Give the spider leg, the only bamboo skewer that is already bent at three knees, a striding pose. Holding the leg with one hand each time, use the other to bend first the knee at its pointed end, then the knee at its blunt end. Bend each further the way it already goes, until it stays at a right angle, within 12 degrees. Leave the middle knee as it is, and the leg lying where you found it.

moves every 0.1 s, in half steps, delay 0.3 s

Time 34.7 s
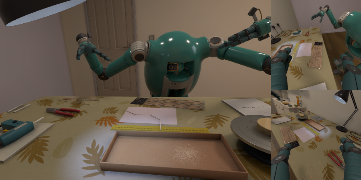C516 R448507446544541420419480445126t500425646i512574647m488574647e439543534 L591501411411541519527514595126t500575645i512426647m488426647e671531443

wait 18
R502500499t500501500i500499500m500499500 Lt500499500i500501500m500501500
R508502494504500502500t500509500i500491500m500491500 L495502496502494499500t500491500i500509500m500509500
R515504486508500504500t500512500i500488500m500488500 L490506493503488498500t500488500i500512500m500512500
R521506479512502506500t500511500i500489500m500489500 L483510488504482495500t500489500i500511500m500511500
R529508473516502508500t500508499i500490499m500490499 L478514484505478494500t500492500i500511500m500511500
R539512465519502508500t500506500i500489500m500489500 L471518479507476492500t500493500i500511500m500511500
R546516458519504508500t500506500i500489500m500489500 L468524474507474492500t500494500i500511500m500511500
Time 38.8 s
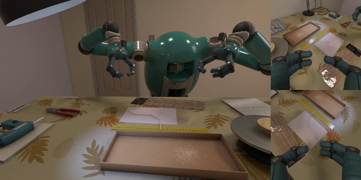C516 R489529409520588458418492443024t500475630i512516631m488516631e428488486 L562528388432563462449497586024t500526630i512484631m488484631e659531436

R541536461516502508500t500504500 L473538481507476492500t500495500
R542536463516502508500t500502498i500497499m500497499 L473540481507476492500t500498498i500503498m500503498
R541538464516502508500t500502500i500499500m500499500e563474427 L474540482505474494500t500498500i500500499m500500499
R539540462516502508500t500501500e564488429 L477540483505474494500t500499500
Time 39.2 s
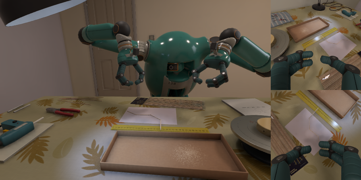C516 R498537401514595471418495443016t500482630i512515631m488515631e439476468 L557537384445569453433496574016t500518630i512485631m488485631e650531433

R539542462518502507500i500501500m500501500 L477542483507476492500i500499501m500499501
R537542467518502507500 L476542485507476492500
R531538471516502508500i500501500m500501500 L480536487505474494500
R523534477516502508500 L484530489505476494500
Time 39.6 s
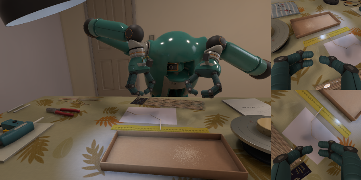C516 R506545394508598482417497444012t500484629i512513630m488513630e450472456 L552545380456573447421497561013t500516629i512486630m488486630e643533431

R518526484513500507500e534532462 L488522491505480494500
R513520490511500504500e509550473 L492516496504486495500
R504512495506502501500e502532486 L496508498
Re499508498 L498504501500498500500
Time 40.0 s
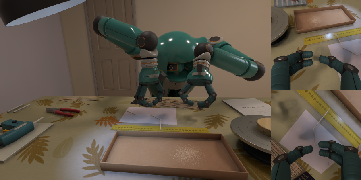C516 R513554387501600497417499445013t500484630i512514630m488514630e466475441 L548553376472578444410499544013t500515629i512486631m488486631e631533429

hold
hold
R502510499504502492500 L499500498
R503520498509502486500 L498502497
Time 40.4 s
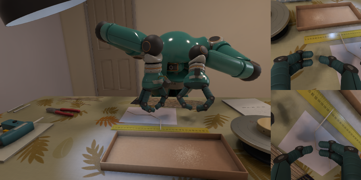C516 R514556386500600500416500445013t500484630i512514630m488514630e466480440 L547555376476579443408500539013t500515629i512486631m488486631e629534429

R502524496507502490500 L495506496500502500500
R502524499e496522495 L494508495
R501518502e492522499 L494508495501502502500
R498514501e493516500 L492506496
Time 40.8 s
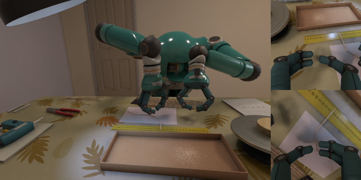C516 R515559386507600504416508446013t500484630i512514630m488514630e466482439 L546555376476579443408500539013t500515629i512486631m488486631e629534429

R500512500e497510500 L493504498500502500500
R500508500e499508498 L496504498
Re500506497
hold
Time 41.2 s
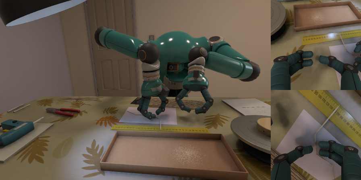C516 R515563386507600504416508447013t500484630i512514630m488514630e465486439 L545557375475579444409499541013t500515629i512486631m488486631e628534429

R500502500
hold
hold
R500502500
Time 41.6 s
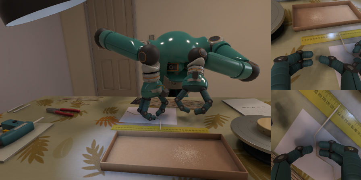C516 R515563386507600504416508447013t500484630i512514630m488514630e464487438 L545557375475579444409500541013t500515629i512486631m488486631e628534429

R500504500
hold
hold
R501502502
R501504502e499508498
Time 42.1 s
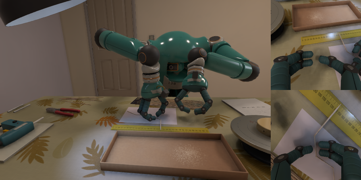C516 R515564386507600504416508447013t500484630i512514630m488514630e465487438 L545557375475579444409500541013t500515629i512486631m488486631e628534429

R500504500e496510501
Ri500501501
Rm500501501
hold
Ri500501502
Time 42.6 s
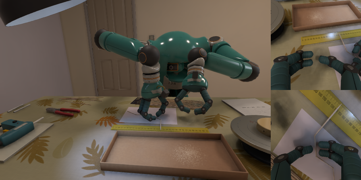C516 R515564386507600504416508447013t500484630i512514630m488514630e464488438 L545557375475579444409500541013t500515629i512486631m488486631e628534429

R500502500
Rm500501502
R500502500
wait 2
Rt500504500i500496500m500496500
Rt500505500i500495500m500494500
Rt500505500i500495500
Rt500504500i500495500m500495500
Rt500504500i500495500m500495500
Rt500504500i500495500m500495500
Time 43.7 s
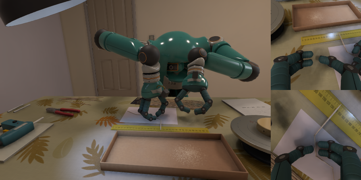C516 R515564386507600504416508447007t500487630i512511631m488511631e464488438 L545557375475579444409500541013t500515629i512486631m488486631e628534429

R500500500t500504500i500495500m500495500
R500492500500498503500t500501498i500499499m500498499
R500482500498494504500t500505496i500496497m500495497
R500472500493488508500t500508494i500493495m500493495
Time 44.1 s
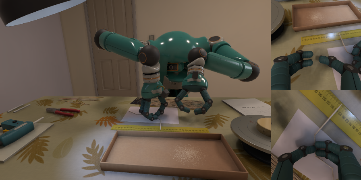C516 R515564386507600504416508447000t500491630i512506631m488506631e464488438 L545557375475579444409500541013t500515629i512486631m488486631e628534429

R500464500491482512500t500509494
R501460502494476509500
R502462499500470503500
R502470499500468500500
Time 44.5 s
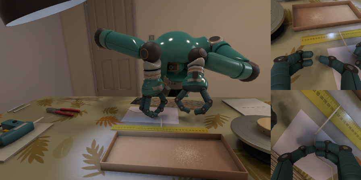C516 R515560386504600502418504442000t500491630i512505631m488505631e464486439 L545557375475579444409500541013t500515629i512486631m488486631e628534429

R500478500500468500500
R500488500502462499500e497506500
R499496498502456499500
R499502498500448500500
